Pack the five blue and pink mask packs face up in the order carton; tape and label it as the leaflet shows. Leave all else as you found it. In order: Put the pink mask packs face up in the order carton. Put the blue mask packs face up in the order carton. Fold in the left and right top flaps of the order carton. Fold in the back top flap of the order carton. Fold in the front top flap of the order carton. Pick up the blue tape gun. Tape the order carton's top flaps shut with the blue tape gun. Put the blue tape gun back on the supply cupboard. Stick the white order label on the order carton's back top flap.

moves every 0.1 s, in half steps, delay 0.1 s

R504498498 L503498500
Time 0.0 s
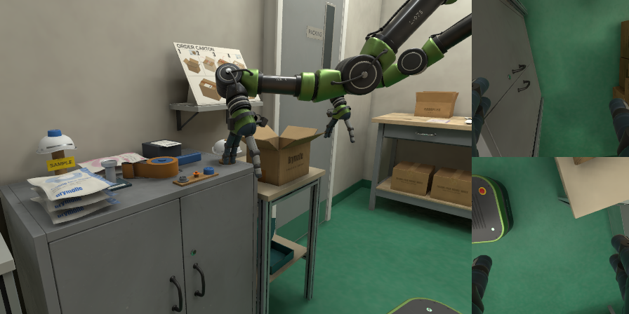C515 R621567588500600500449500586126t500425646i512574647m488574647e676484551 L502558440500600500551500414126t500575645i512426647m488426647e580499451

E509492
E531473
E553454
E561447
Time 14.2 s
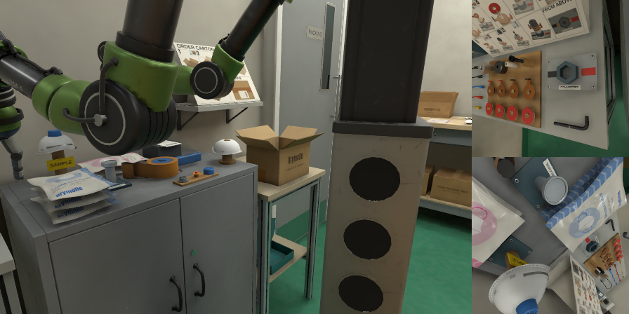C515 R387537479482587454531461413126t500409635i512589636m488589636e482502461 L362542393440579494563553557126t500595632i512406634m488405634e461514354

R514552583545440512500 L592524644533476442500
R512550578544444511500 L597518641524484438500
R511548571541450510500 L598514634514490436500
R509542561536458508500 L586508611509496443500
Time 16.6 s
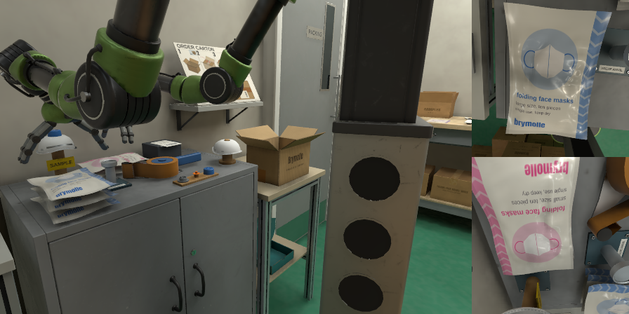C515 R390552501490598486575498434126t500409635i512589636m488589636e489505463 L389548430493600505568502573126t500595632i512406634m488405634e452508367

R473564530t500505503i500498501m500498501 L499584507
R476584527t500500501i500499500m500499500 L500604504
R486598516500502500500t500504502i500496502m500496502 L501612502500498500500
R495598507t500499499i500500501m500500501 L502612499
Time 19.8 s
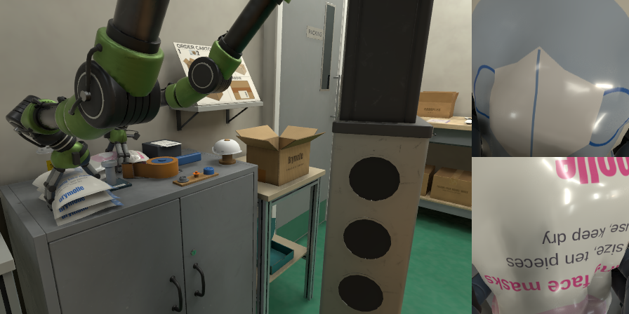C515 R385578506490598486574498433091t500446646i512555648m488554648e480498468 L389577432493600505567501574093t500553649i512444650m488443650e452508368

Rt500493499i500504499m500505499 Lt500492499i500506499m500508500
Lt500498499i500502499m500504499
R503492501 Lt500492499i500507499m500509499
R506482503t500502501 L504498498t500494499i500506499m500507499
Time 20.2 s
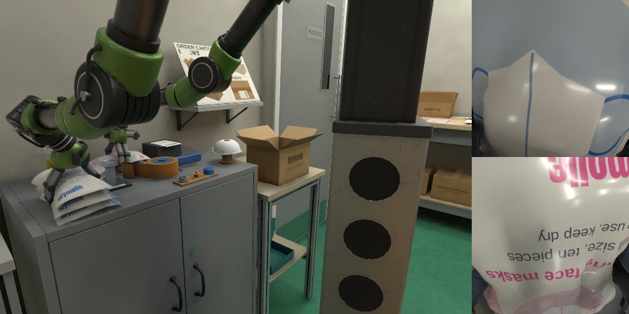C515 R385578506490598486574498433110t500435645i512563646m488562646e480498468 L389578432493600505567501574087t500550648i512446649m488445649e452508368

R511470508t500508502i500494502m500494502 L504490498t500497499i500504499m500505499
R515458510t500513502i500490502m500490502 L502476499t500499499i500502499
R517446511t500519502i500485502m500486502 L502458499t500499499
R520434508t500517501m500488501 L501440497t500499499i500501499m500502499
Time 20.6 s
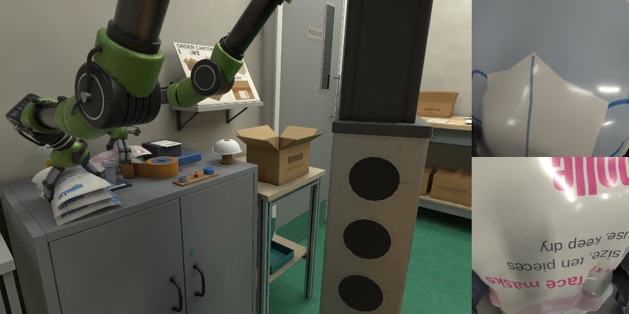C515 R386573508490598486574498433101t500441646i512560647m488558647e482500467 L389576432493600505567501574087t500552646i512448648m488447647e452508368

R522420502t500511500 L501420497t500499500m500502500
R522406495t500505500i500493500m500495500 L501396497i500501500
R521408493m500497499 L502390499t500498500
R519422492t500501499 L502402499t500498500i500502500m500503500
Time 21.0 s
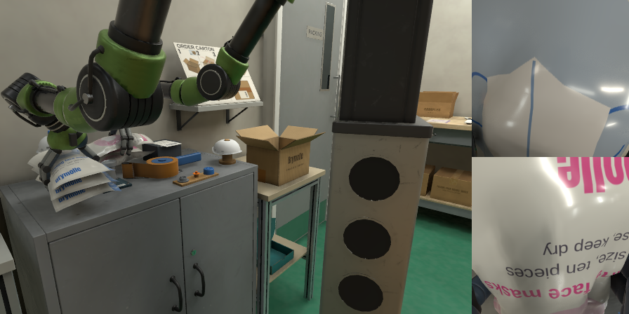C515 R390560508489598486574498433083t500451646i512552647m488550648e486503466 L389563432493600505567501574092t500555646i512446647m488445647e453508367

R513446495i500497499m500499499 L504430498i500502500
R507470496t500501500 Lm500503500
L501482497i500502500
Rt500502500 Lt500497500
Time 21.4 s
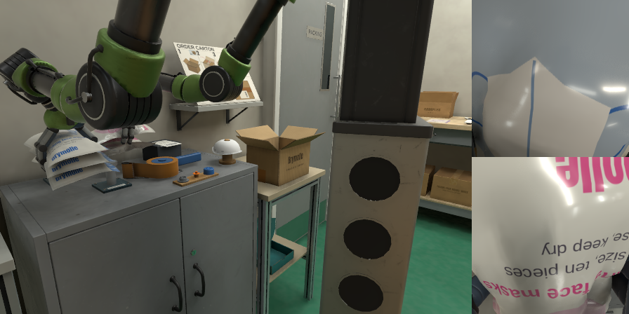C515 R392552508490598486574498433085t500448646i512552646m488550646e488504466 L389552432493600505567501574094t500556645i512445646m488444646e453508367

Rt500502500
hold
Rm500499500
hold
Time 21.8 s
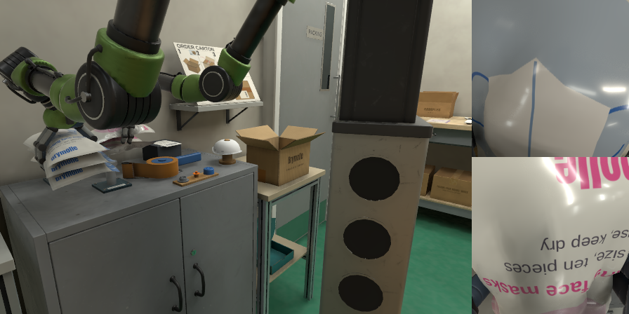C515 R391552508490598485574498433086t500448645i512552646m488550646e488504466 L389552432493600505567501574096t500557645i512444646m488444646e452508367

Rt500502500
hold
hold
hold
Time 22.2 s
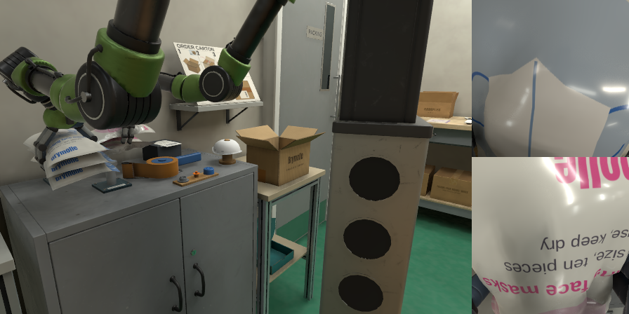C515 R391552508490598485574498433087t500447645i512552646m488550646e488504466 L389552432493600505567501574096t500557645i512444646m488444646e452508367

hold
hold
hold
hold
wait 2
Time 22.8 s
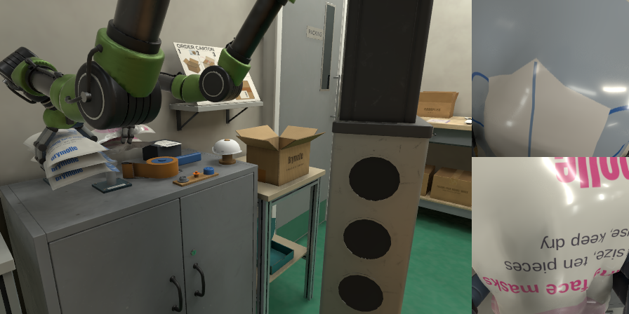C515 R391552508490598486574498433087t500447645i512552646m488550646e488504466 L389552432493600505567501574096t500557645i512444646m488444646e452508367

Rm500499500
hold
hold
hold
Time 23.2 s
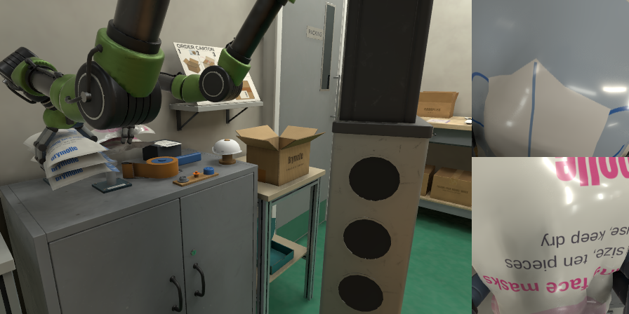C515 R391552508490598485574498433087t500447645i512552646m488550646e488504466 L389552432493600505567501574096t500557645i512444646m488444646e452508367

hold
hold
hold
hold
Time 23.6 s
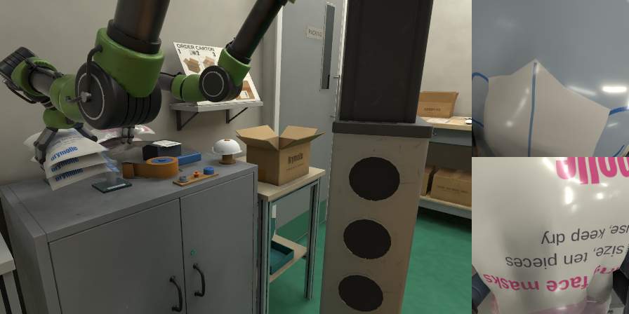C515 R391552508490598485574498433087t500447645i512552646m488550646e488504466 L389552432493600505567501574096t500557645i512444646m488444646e452508367

hold
hold
hold
hold
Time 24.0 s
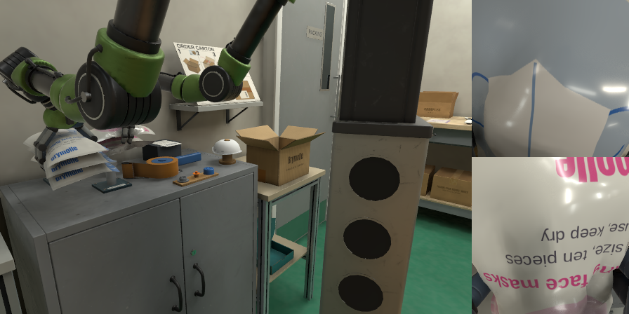C515 R391552508490598485574498433087t500447645i512552646m488550646e488504466 L389552432493600505567501574096t500557645i512444646m488444646e452508367

hold
hold
hold
hold
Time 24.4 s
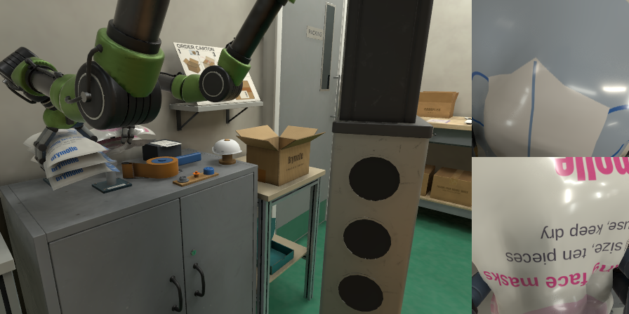C515 R391552508490598485574498433087t500447645i512552646m488550646e488504466 L389552432493600505567501574096t500557645i512444646m488444646e452508367

hold
hold
hold
hold
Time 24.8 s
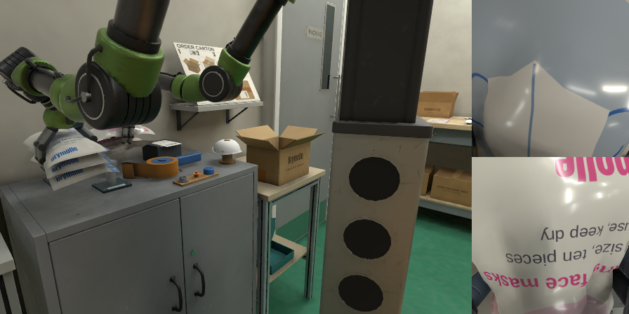C515 R391552508490598485574498433087t500447645i512552646m488550646e488504466 L389552432493600505567501574096t500557645i512444646m488444646e452508367

hold
hold
hold
hold
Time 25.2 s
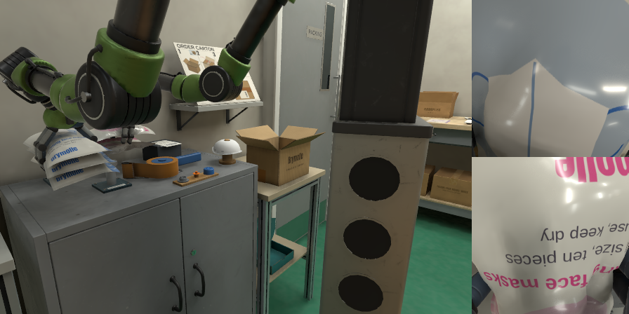C515 R391552508490598485574498433087t500447645i512552646m488550646e488504466 L389552432493600505567501574096t500557645i512444646m488444646e452508367

hold
hold
hold
hold
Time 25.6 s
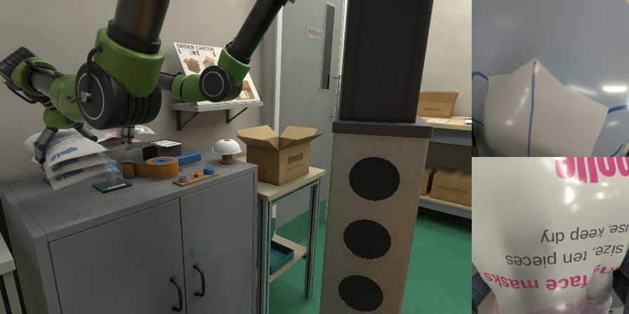C515 R391552508490598485574498433087t500447645i512552646m488550646e488504466 L389552432493600505567501574096t500557645i512445646m488444646e452508367

R520488487 L492498472502498504500
R539478475 L483498443505496509500
R557470458500498500500 L471498411505492513500
R568464444499496498500 L463496391507488517500
